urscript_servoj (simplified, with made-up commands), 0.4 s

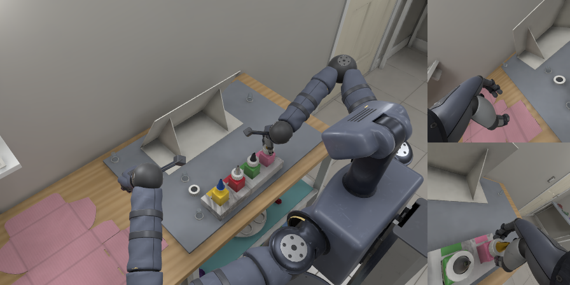R joints 106 31 -110 129 70 -102 142, 433 -146 985, 1 0 -100, 70 -72 1, 31, tips 3 23 123, 26 66 125, 7 72 125, -10 43 56, -22 42 51. L joints 103 80 -83 117 81 -75 33, 495 349 1112, 0 0 -100, -100 10 0, 48, tips 15 -15 125, 24 -78 126, 6 -78 125, -10 -41 66, -21 -39 59. Torso joints 697. Base. Camera -85 600 1985, 50 -45 -74, -67 -74 1
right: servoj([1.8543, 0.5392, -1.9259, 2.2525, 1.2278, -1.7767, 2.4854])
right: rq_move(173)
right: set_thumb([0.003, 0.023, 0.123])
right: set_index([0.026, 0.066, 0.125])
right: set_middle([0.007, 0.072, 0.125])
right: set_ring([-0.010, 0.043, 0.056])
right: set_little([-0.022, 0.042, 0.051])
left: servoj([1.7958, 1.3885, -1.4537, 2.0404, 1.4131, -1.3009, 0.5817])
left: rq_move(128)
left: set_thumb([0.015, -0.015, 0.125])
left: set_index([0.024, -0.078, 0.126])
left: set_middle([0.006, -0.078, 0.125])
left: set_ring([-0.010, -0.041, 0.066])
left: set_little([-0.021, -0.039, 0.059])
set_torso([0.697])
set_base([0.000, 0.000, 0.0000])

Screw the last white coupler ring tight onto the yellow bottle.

right: servoj([1.8550, 0.5392, -1.9224, 2.2501, 1.2438, -1.7810, 2.4885])
right: set_thumb([0.003, 0.022, 0.123])
right: set_index([0.026, 0.068, 0.125])
right: set_middle([0.008, 0.072, 0.125])
right: set_ring([-0.011, 0.043, 0.056])
left: servoj([1.7966, 1.3897, -1.4529, 2.0426, 1.4136, -1.3015, 0.5827])
left: rq_move(129)
left: set_middle([0.006, -0.079, 0.126])
set_base([0.000, 0.000, -0.0002])
